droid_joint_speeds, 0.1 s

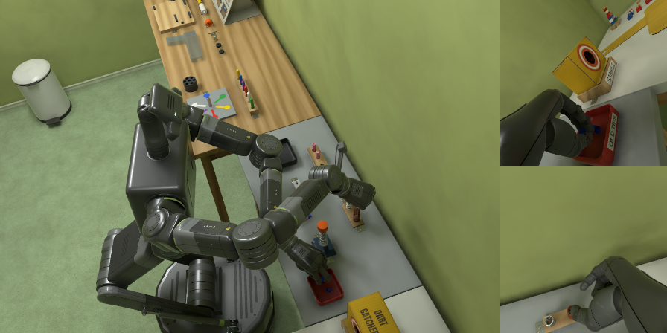R joints 122 30 -118 91 -97 50 -80, 612 -83 182, 5 47 -88, 92 -37 -15, 14, tips 15 26 124, 15 68 125, 6 43 74, -10 40 66, -21 39 60. L joints 73 -12 -90 82 12 -60 62, 458 -291 47, 37 -21 -91, -64 66 -41, 0, tips 14 -38 124, 23 -47 123, 5 -58 125, -10 -43 56, -22 -42 51. Torso joints 229. Base. Camera 416 -1013 1466, -8 64 -76, 99 -3 -14

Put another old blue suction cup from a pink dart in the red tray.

[0.00, 0.00, 0.00, 0.00, 0.00, 0.00, 0.00, 0.84, 0.000, 0.000, 0.000, 0.000, 0.000, 0.000, 0.000, 0.000, 0.000, 0.000, 0.000, 0.000, 0.000, 0.000, 0.000, -0.06, 0.00, -0.02, -0.02, -0.06, 0.02, 0.02, 1.00, 0.011, 0.063, 0.027, 0.007, -0.018, 0.011, 0.000, -0.047, 0.031, 0.000, 0.000, 0.000, 0.000, 0.000, 0.000, 0.000, 0.000, 0.000, 0.00]
